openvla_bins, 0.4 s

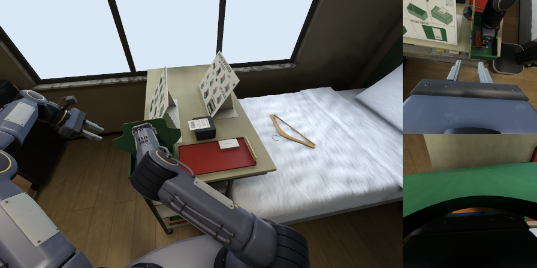R -227 148 821, 0 69 73, 97 -18 16, 107. L -424 0 692, 59 43 68, 24 71 -66, 40. Base. Head -12 47. Camera 727, 0 -68 -73

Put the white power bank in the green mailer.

128 117 115 128 128 128 247 128 128 128 128 128 128 93 128 128 128 128 128
